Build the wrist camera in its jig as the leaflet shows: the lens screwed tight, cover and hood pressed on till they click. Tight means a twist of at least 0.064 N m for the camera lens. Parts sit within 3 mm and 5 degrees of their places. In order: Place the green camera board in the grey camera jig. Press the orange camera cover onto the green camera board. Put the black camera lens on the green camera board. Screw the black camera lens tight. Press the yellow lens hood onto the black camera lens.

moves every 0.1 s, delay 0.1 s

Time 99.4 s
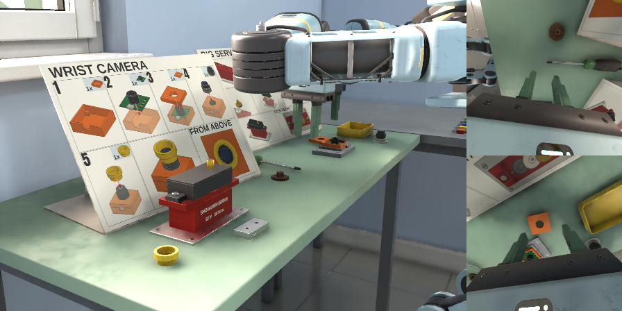C514 R567565590501600500579500561069e641505606 L540555515501600500423500564036e512507443

R498518497 L473492453499496500500
R500508499 L472492453499496500500
L473492453500496500503
L473492453500496500500
L473492453499496500500
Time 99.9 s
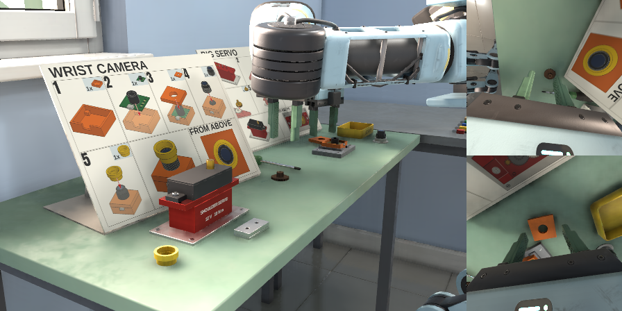C514 R566570590500600500579500561069e641508605 L525551489500600500418500558039e521505413

L473492454499496500500
L472492454500496500503
L472492453500496500500
L473492453499496500500
L473492453499496500500e523499476
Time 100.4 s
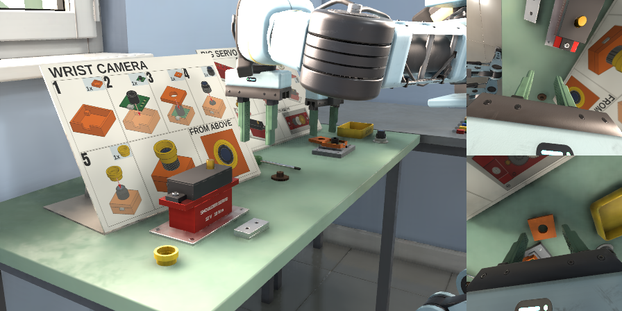C514 R566570590500600500579500561069e641508605 L511547467501600500415500552042e533502396

L473492453500496500503e522503479
L473492454500496500500e519501484
L473492454499496500500e516498487
L473492454499496500500e513499490
L473492454500496500503e511499492
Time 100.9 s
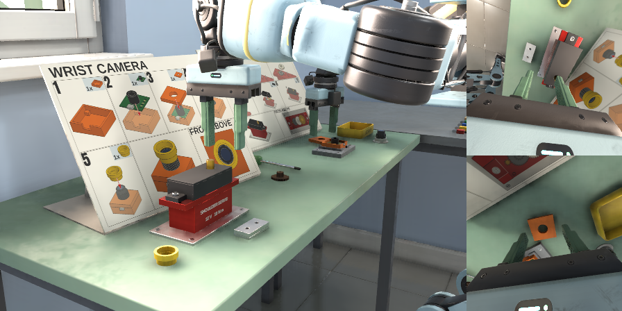C514 R566570590500600500579500561069e641508605 L495542442501600500411501546045e544502385

L473492453500496500500e507500495
L473494454500496500500e504501497
L474503456500496501500
L476515459499496501503
L482532470499496500500
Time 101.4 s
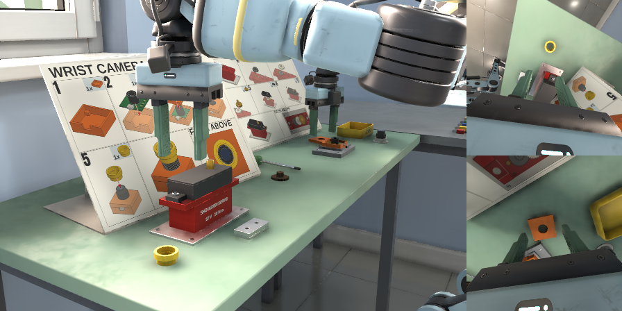C514 R566570590500600500579500561069e641507605 L481541417501600501408500539051e547502382

L488545482499496500500
L494550492499496501500
L498547498500496501500e502504499
L500536501500497501500e500505500
L500522501
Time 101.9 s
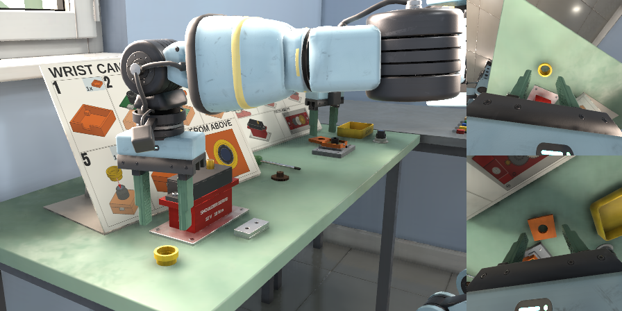C514 R566570590500600500579500561069e641508605 L476566410501600500405501531051e547503382

L500510501
hold
hold
hold
R498505500500501500497
R497510501501501500496
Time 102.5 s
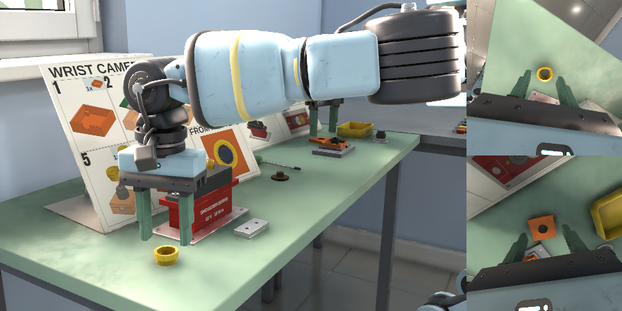C514 R566570590500600500579500561069e641508605 L476568410500600500405500531051e547503382

R498513500
R499511500
R499507500
hold
hold
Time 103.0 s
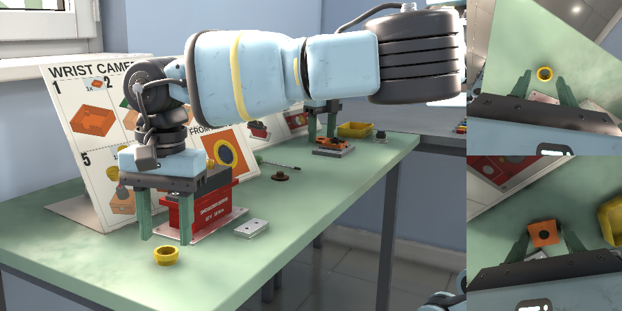C514 R565575590500600501580500560065e640510604 L476568410500600500405500531051e547503382

R500500500500500500477
hold
hold
hold
hold
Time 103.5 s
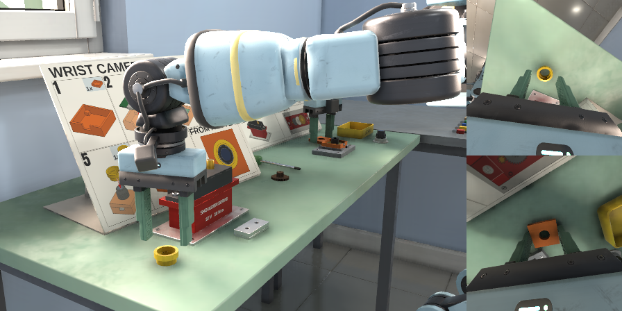C514 R565575590500600501580500560051e640511604 L476568410500600500405500531051e547503382

hold
R500494500e499493500
R501486499500499500500
R501475494500495500500
R502468487499491499500
R504469475500488499500
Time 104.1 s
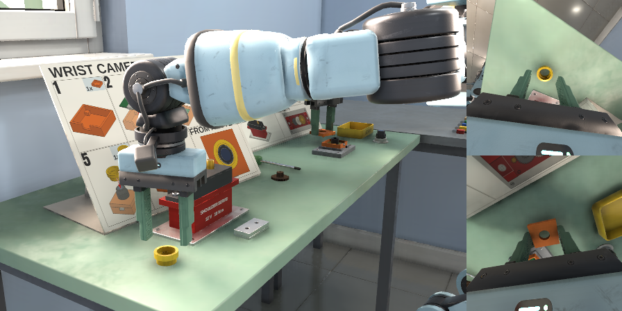C514 R565567588500600501577500564051e640507604 L476568410500600500405500531051e547502382

R507477463500487500500
R508486455500487500500e494489495
R508494455499487500500
R506503464499489500500
R504509475499492500500
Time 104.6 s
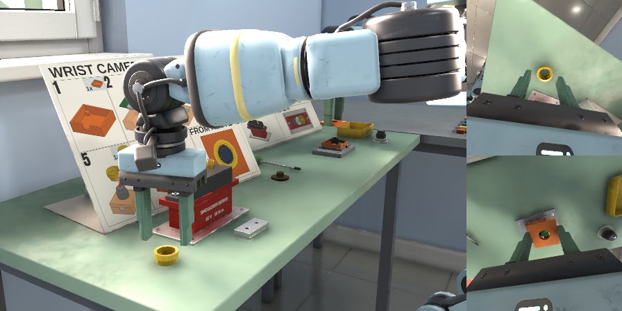C514 R569559566500600500558500582051e637501602 L476568410500600500405500531051e547502383

R502511488500496500500
R501510496500498500500
R500507499
R500504500
hold
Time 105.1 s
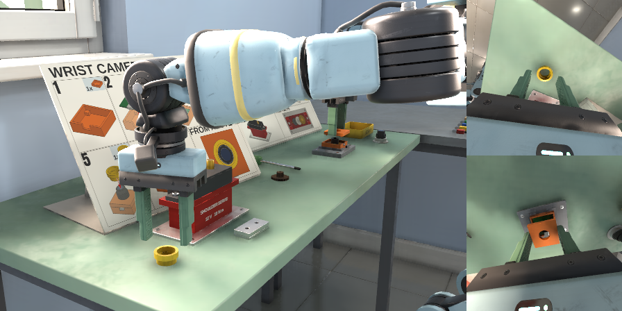C514 R569563563500600500554500584051e636504601 L476568410500600500405500531051e547502383

hold
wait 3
R499501501
R498503502
R498505503501501500500
R499505502
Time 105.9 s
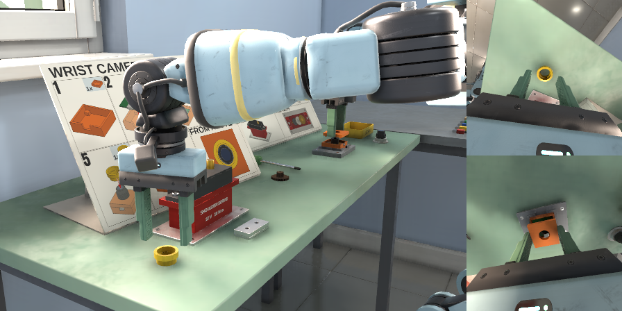C514 R569565563500600501555500584051e635504601 L476568410500600500405500531051e547502383

R499505501500500500500
R500504500
R500503500
R500503500
R499504500
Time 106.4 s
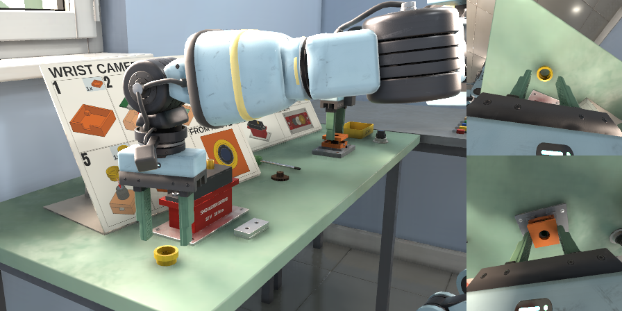C514 R569567564500600501555500584051e635506601 L476568410500600500405500531051e547502383

R499504500
R500503500
R500502500
hold
hold
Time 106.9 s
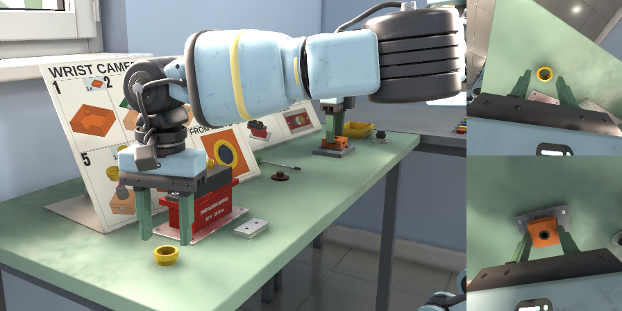C514 R568568564500600500555500584051e635506601 L476568410500600500405500531051e547502383

hold
R500504500
R500507500
R501510500
R501512500
R501513500
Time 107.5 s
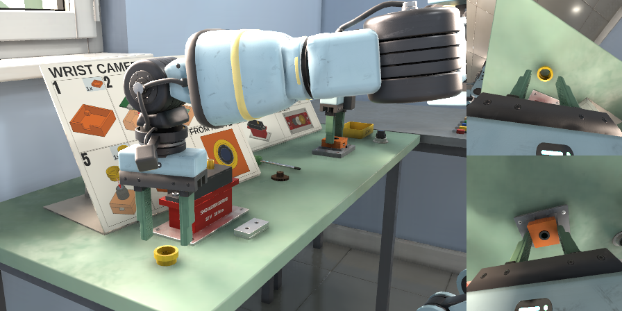C514 R568569564499600501555500584051e635507601 L476568410500600500405500531051e547502383

R501511501
R501505501e499499500
R501500500
R500499500
hold
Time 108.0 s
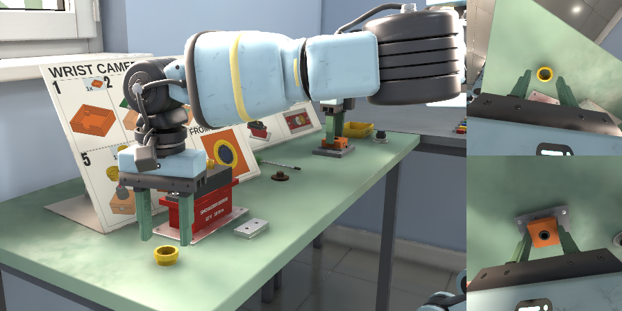C514 R568569564499600501555500584051e635506601 L476568410500600500405500531051e547503382

hold
hold
R501500500500500500511
hold
hold
hold
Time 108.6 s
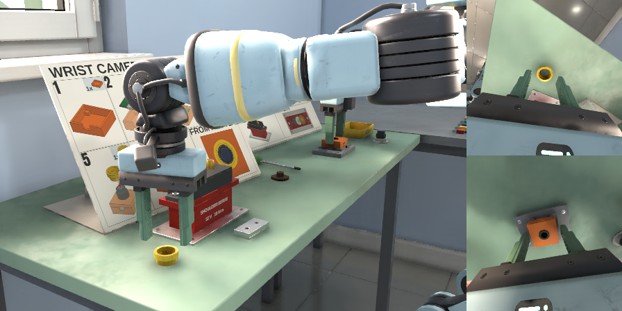C514 R569568564500600500555500584062e635506601 L476568410500600500405500531051e547503383

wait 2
R501494502
R506487505500501500495
R519485513500503500500
R532488522500504500491
R541491529500505500500e540492525
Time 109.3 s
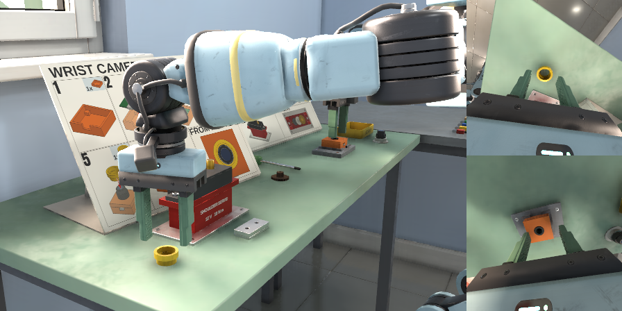C514 R572564566500600501556500583057e639504604 L476568410500600500405500531051e547503382

R544494531499505499495e546493525
R544496531499506499500e548496522
R544497531500506499495e551498519
R543498530500505500500e551499515 L500500500
R539502527500504500500e547501511
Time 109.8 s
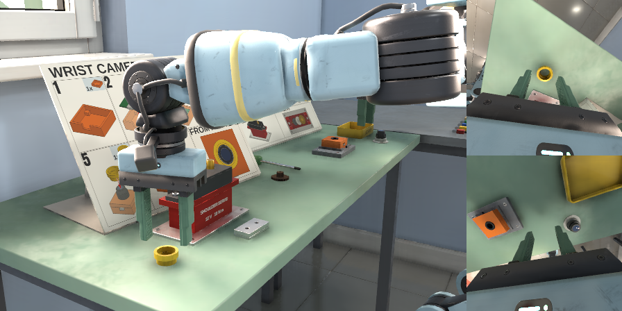C514 R598560584499600500565500576043e670501618 L476568410500600500405500531051e547502382

R527507519500503499500
R514508510500502499500
R506506504
hold
hold
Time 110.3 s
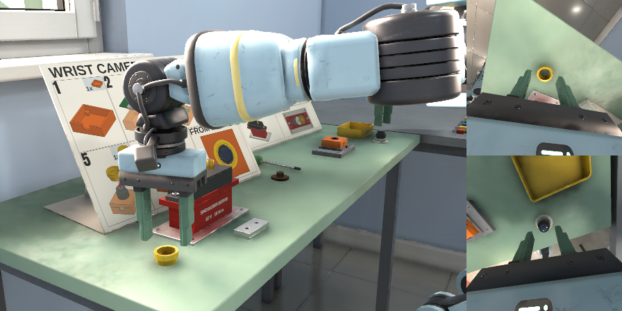C514 R609563591500600500568500573043e680503619 L476568410500600500405500531051e547503382

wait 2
R499504500
R499509500500500500497
R499515500
R499518500
R500516500
